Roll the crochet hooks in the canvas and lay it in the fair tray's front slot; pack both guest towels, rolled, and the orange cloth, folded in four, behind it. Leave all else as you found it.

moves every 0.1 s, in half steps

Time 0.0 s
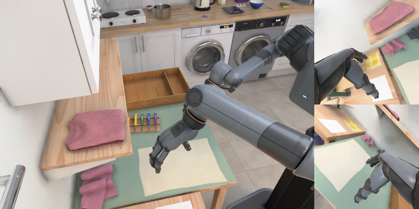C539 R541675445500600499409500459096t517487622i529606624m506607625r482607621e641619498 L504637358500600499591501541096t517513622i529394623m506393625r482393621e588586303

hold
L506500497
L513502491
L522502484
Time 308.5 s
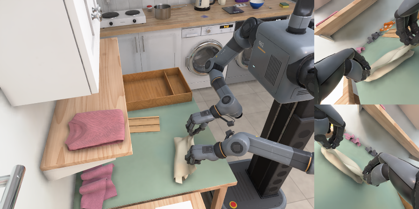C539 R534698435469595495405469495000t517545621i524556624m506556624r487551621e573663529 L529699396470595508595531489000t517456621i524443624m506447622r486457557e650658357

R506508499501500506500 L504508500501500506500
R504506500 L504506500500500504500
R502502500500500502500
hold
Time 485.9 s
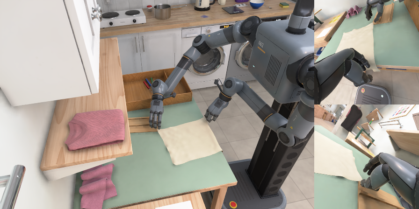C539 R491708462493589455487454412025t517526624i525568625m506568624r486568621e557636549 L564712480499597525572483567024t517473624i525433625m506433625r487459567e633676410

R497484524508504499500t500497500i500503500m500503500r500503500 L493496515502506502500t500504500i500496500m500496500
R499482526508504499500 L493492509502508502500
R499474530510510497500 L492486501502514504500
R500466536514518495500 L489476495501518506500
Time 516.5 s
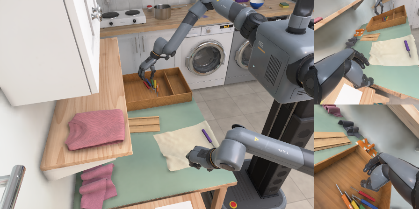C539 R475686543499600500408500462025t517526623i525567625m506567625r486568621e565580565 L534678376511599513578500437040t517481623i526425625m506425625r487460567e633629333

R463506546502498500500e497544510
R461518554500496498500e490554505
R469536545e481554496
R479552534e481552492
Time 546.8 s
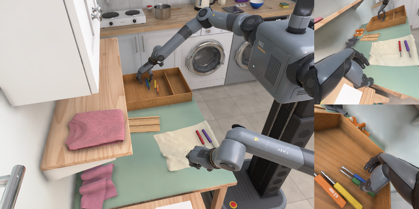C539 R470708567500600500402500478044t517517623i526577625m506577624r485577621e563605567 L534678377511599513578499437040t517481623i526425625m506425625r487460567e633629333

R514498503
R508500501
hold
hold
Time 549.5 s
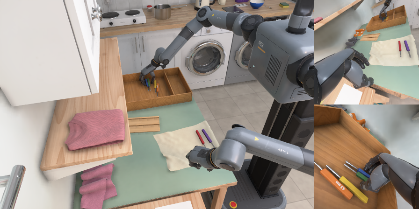C539 R473712568500600500402500482035t517521623i526572625m506574625r485572621e562604566 L534678377511599513578500437040t517481623i526425625m506425625r487460567e633629333

Rt500501500i500499500m500498500r500496500
Rt500504500i500498500
Rt499500500i500499500m500499500r500499500
Rt499500500m500499500r500499500
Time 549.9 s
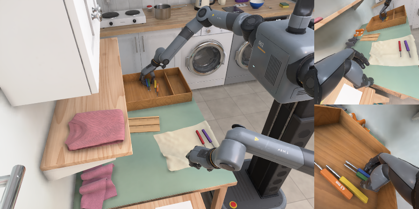C539 R473712568500600500402500482032t516522623i526571625m506572625r485569621e562604566 L534678377511599513578500437040t517481623i526425625m506425625r487460567e633629333

Rt500503500i500498500m500498500
Rt500503500m500497500
Rt501503500m500499500
Rt501500500m500499500
Rt500502500i500499500m500499500r500496500
Rt499500500i500500501r500499500
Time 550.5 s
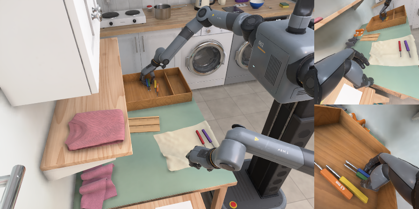C539 R473712568500600500402500482027t517525624i525569625m506569625r486567621e562604566 L534678377511599513578500437040t517481623i526425625m506425625r487460567e633629333

Rt500504500i500495500m500495500r500497500
Ri500498500m500499500
Rt501507498i500496498m500498499r500496500
Rt501510498i500496499m500498499
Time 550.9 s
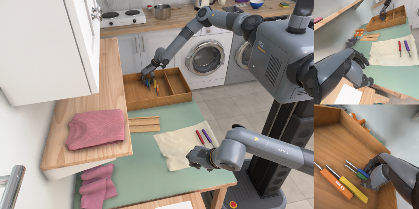C539 R473712568500600500402500482023t517527624i525567625m506567625r486565621e562604566 L534678377511599513578500437040t517481623i526425625m506425625r487460567e633629333

Ri500495499r500498499
Rr500498499
Rt500508498i500494498
Rr500499500
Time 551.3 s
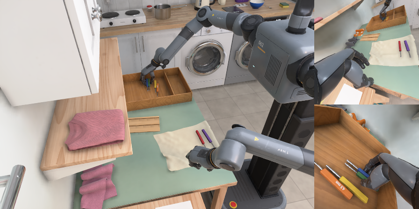C539 R473712568500600500402500482022t517528624i525567625m506566624r486564621e562604566 L534678377511599513578500437040t517481623i526425625m506425625r487460567e633629333

Ri500495499
Rt500509498
Rr500498499
hold
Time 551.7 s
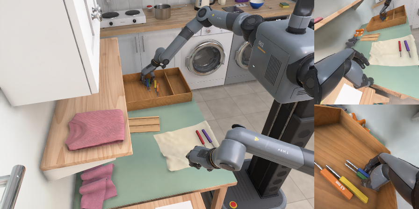C539 R473712568500600500402500482022t517528623i525567625m506566624r486565621e562604566 L534678377511599513578500437040t517481623i526425625m506425625r487460567e633629333

hold
Rr500499500
hold
hold
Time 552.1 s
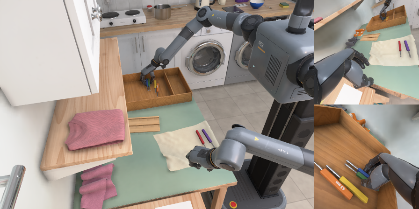C539 R473712568500600500402500482022t517528623i525567625m506566624r486565621e562604566 L534678377511599513578500437040t517481623i526425625m506425625r487460567e633629333

Rr500498499
hold
hold
Rr500499500
hold
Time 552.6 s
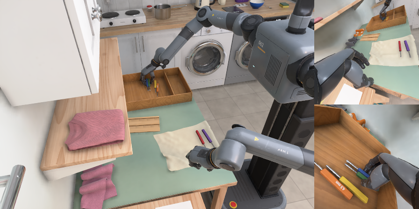C539 R473712568500600500402500482022t517528623i525567625m506566624r486565621e562604566 L534678377511599513578500437040t517481623i526425625m506425625r487460567e633629333

hold
Rr500498499
hold
hold
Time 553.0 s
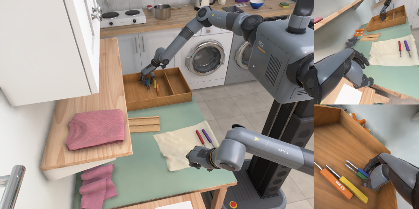C539 R473712568500600500402500482022t517528623i525567625m506566624r486565621e562604566 L534678377511599513578500437040t517481623i526425625m506425625r487460567e633629333

Rr500499500
hold
hold
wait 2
Rr500498499
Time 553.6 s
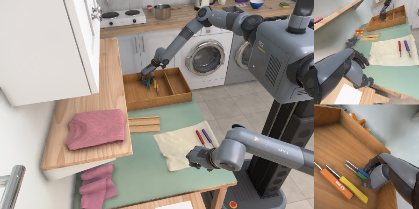C539 R473712568500600500402500482022t516528623i525567625m506566624r486565621e562604566 L534678377511599513578500437040t517481623i526425625m506425625r487460567e633629333

hold
hold
Rr500499500
hold
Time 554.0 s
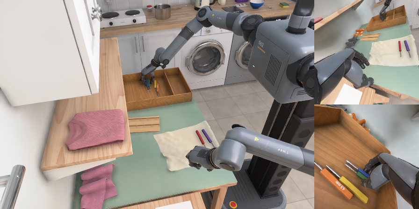C539 R473712568500600500402500482022t517528623i525567625m506566624r486565621e562604566 L534678377511599513578500437040t517481623i526425625m506425625r487460567e633629333

hold
hold
Rt501508498
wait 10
Rt501506498i500496499
Rt501508498i500495499
hold
